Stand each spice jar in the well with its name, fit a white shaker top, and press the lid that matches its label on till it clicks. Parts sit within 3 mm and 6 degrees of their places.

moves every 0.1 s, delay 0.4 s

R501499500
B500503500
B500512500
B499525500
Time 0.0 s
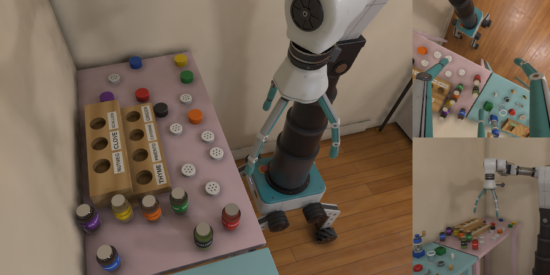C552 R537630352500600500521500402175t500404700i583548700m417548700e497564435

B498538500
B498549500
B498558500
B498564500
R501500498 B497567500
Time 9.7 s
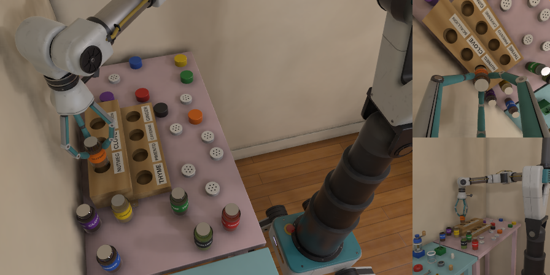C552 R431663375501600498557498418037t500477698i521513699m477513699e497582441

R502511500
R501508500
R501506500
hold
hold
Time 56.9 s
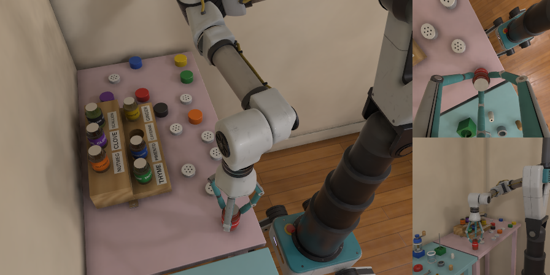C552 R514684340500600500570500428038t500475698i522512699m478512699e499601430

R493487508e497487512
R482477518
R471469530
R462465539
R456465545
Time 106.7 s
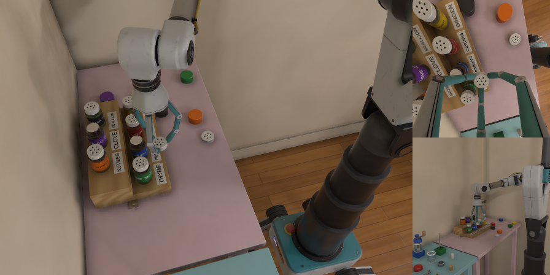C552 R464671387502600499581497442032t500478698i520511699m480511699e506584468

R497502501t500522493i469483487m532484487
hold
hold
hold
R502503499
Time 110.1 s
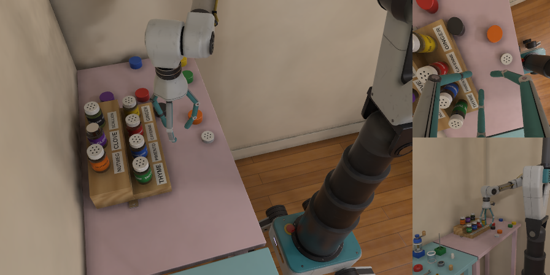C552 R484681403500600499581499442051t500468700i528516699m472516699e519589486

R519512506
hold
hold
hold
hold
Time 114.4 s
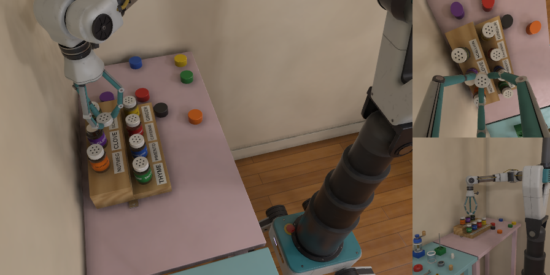C552 R430659394502600499581498442032t500479698i520512699m480512699e500578454

hold
hold
R502503499
R502507499499500500500
R503511499
R502512499
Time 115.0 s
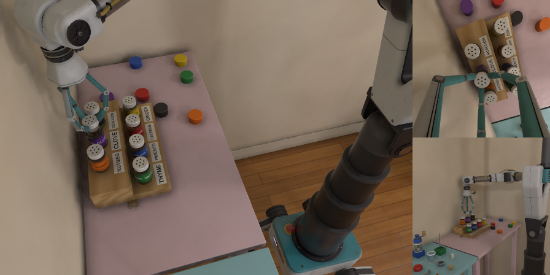C552 R425660393501600499581498442032t500479698i520512698m480512699e498579450

R502511499
R501510499
R502507499
R502506500
hold
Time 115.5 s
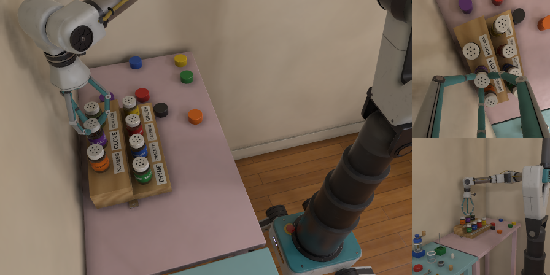C552 R426664393501600498581498442032t500479698i520512698m480512699e499581450

hold
hold
Rt500510498i484492495m517492495
R501500499t500500501i500500501m500500501
R501499499t500499500i501500500m499500500
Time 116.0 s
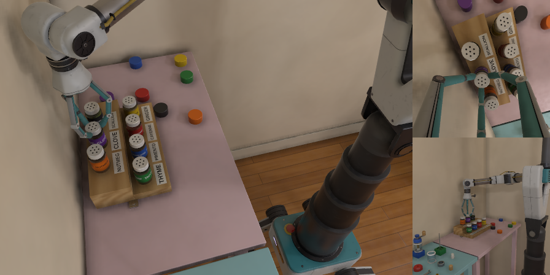C552 R426666393501600498581498442033t500479698i521512699m480512699e499583450

Rt500499500i501501500m499501500
Rt500498499i501501499m499501499
R502496500t500497500i502501500m498501500
R502487500t500493500i505503500m494503500
R503477502500501500500t500493501
R508473513500503500500e505486518
R515475527500506500500t500497501
R523485545500511500500
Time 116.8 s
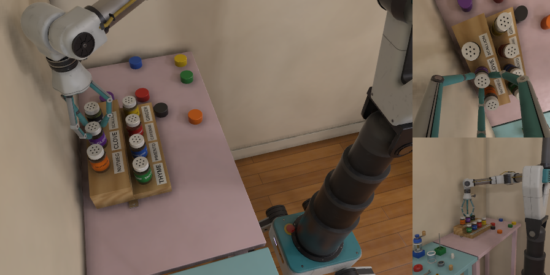C552 R426666393501600498581498442040t500475698i524514699m477514699e499582450

R529496557500516500500
R532505564501520500500
R533511565501522500500t500497500i503501501m497501500e532502559
R533514564501524499500t500496500m497502500
R532515562500525499500t500497500
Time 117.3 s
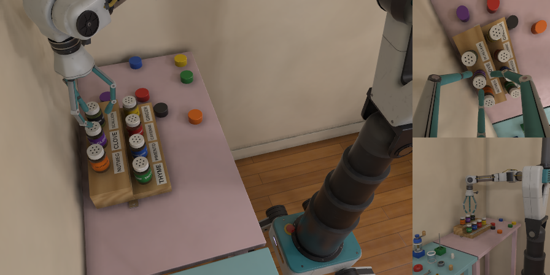C552 R430658402501600498577498436052t500468699i528516699m472516699e503578464

R532517560500526499500i501501500
R530517559500526500500
R529517557501526500500
R529517557501526500500
R529517556501526500500
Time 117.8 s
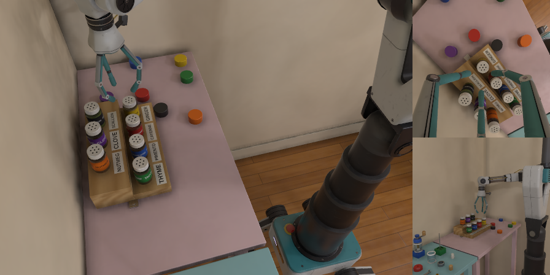C552 R443663428500600498553498415058t500464699i530517700m469518699e517580486

R529518556501526499500
R529518557500526499500
R529519557500525500500
R530519560501526500500
R531520561501525500500
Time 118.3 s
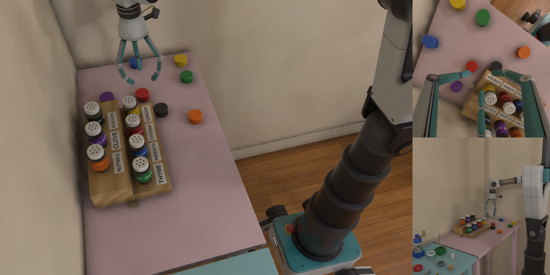C552 R454670451500600499520499402058t500464699i531518700m469518699e533581501

R532520562501525500500
R531521562501523500500
R530521560501521500500
R528520555500518500500
R523518544500514500500
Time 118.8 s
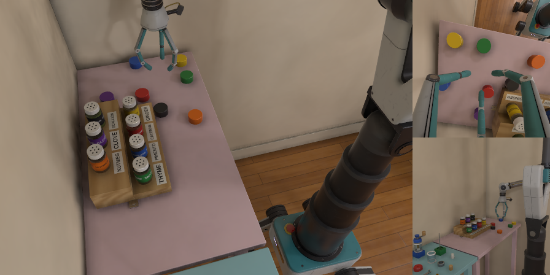C552 R466679474500600499485499401058t500464699i531518700m469518699e549580511

R517514532500510500500
R510508518
hold
R503500502
hold
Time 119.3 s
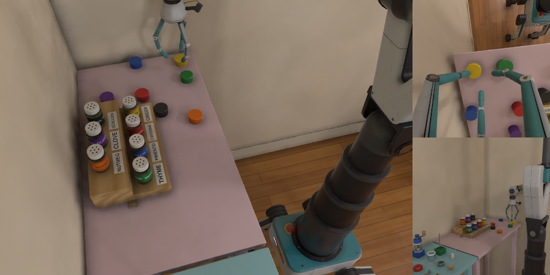C552 R477687496500600499460499408059t500464699i531518700m469518699e561578515

hold
hold
R500505498
R499511497
R499517497
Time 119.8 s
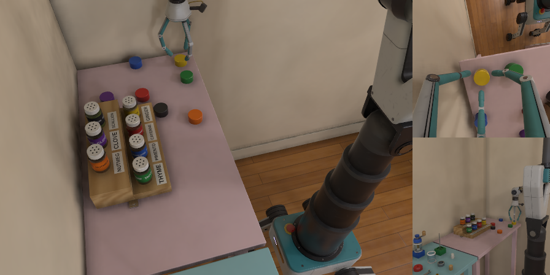C552 R478689500500600500457500410059t500464699i531518700m469518699e562578516

R499518498t500503500i497498500m502499500
R501514499t500508500i492495500m507496500
R502510500t500512500i490494500m510494500
Rt500505499i493496498m506496499
R501501499t500519494i476486491m523486492
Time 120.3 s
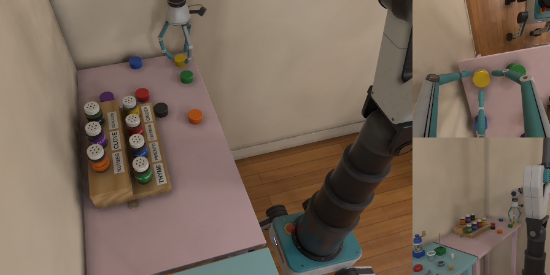C552 R478693499500600500457500410058t500465699i530518700m470518699e560580515

Rt500534487i457475479m542475480
Rt500544480i446469469m555469469
Rt500543481i446469468m555469469
Ri445468468m555469468
R500495495t500540483m555468468
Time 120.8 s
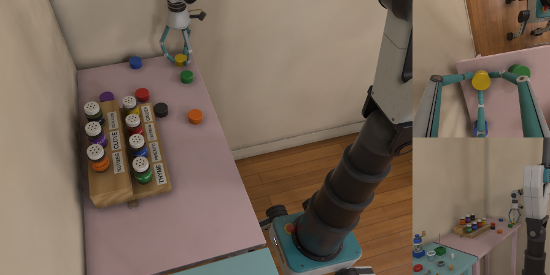C552 R478696499500600500457500410039t500475698i522513699m476513698e559580515

R497488489
R491479476
R484471462
R478468450e477501491
R476468443499500500500e472499488
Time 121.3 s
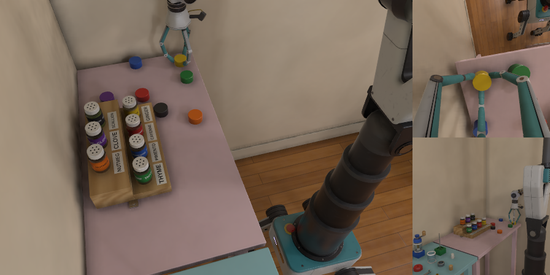C552 R478695498500600500457500410038t500477697i522513698m477514698e559580515

R474469440e469501485
R474470440499500501500e468500484
R474471439499500501500i445468467m556468467
R474472438
R474473438498500500500
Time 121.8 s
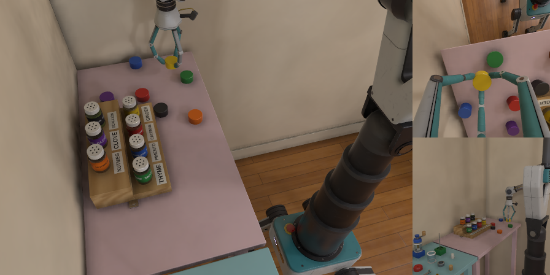C552 R469684481500600499457499410038t500477697i522513698m477514698e551580511

R474474437
R474476438498500501500
R473477437
R474479438
R475483440499500501500
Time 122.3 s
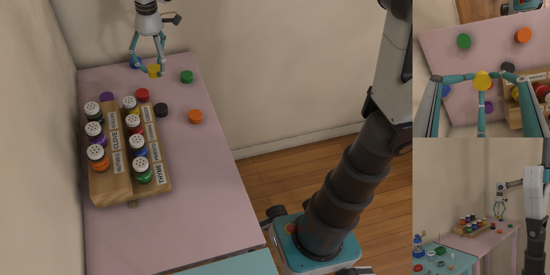C552 R457674457499600497457497410038t500477697i522513698m477514698e536581503

R479490449t500539484i444469467m557469467
R485498462e478502475
R492503477e485501483
R497503489
R500502495
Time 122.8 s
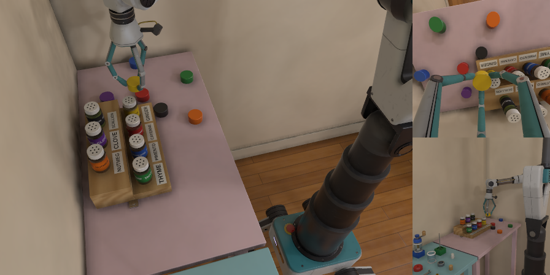C552 R446667433498600496457496410038t500477697i522514698m477514698e521581490

R500499498
hold
hold
R501504500500500499500
R501509500500500497500
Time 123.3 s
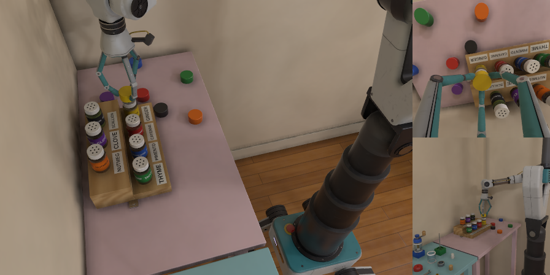C552 R444668427498600496457495410038t500477697i522514698m477515698e518581486

R501514500
R501515500
R502516499t500539485i443470467
R502515499
R502514499
R501514499
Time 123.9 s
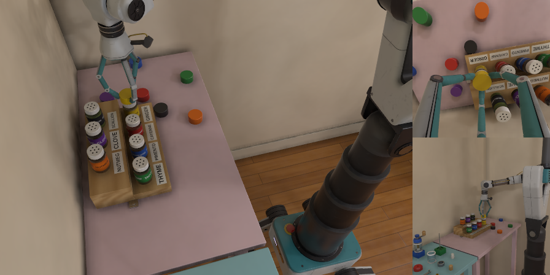C552 R443672427501600496457496410038t500477697i522514698m477515698e517583484

R501515499m558470466
R502518500
R502519500m557470468
Rt500541482i446468468m554467469
hold
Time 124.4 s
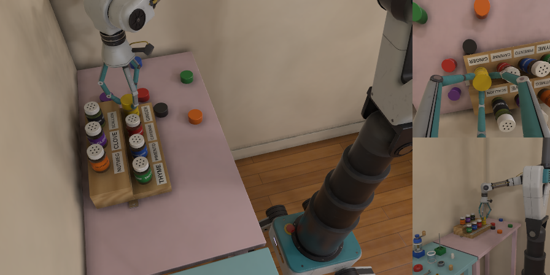C552 R444676427500600496457496410038t500477697i522514698m477515698e516585484

hold
hold
R502507500t500532489i457475480m542475481
R502499500t500511497i484491496m515491496
R502497500t500499500i500500501m500500501
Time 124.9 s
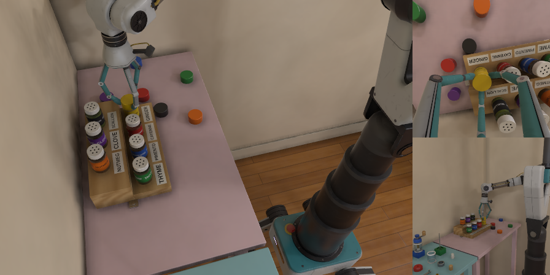C552 R443677427499600495457495410038t500477696i522513698m477514698e516586483

R502497500501500499500t500499500i501500500m499500500
R503496500t500499500i501500500m499501500
R503494500t500498500i501500500m499501500
R502486500t500494501i505502500m496502500
R502478502t500492502i506504500m495502501e502490504
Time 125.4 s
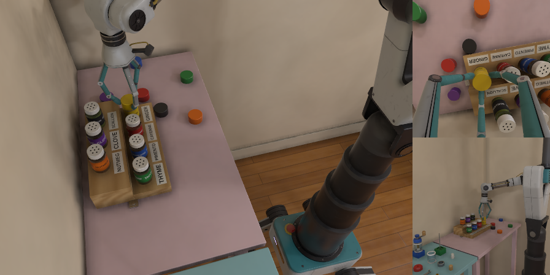C552 R443676427501600496457496410042t500474696i524514699m475515699e516585484

R503474512500497500500i505503500e506488509
R505477526501494500500t500496502e511488515
R507487542501489500500
R508500554502486500500
R509517556502483501500
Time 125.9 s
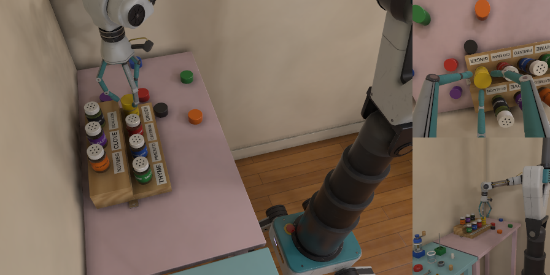C552 R444672429501600496457497410056t500466698i530518699m470517699e517583485

R508531551502482501500
R507542539502483501500
R504546526502485501500
R503541514502489501500
R502531506501492501500e497509496
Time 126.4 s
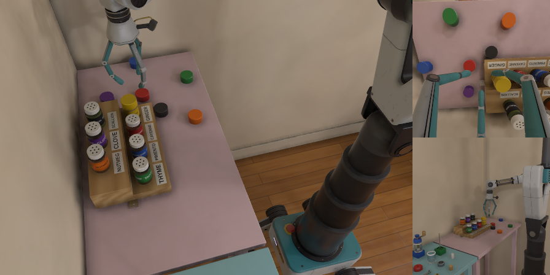C552 R446673447501600498475498403058t500465699i531518699m470518699e525582494

R502517502
R502508500
hold
hold
hold
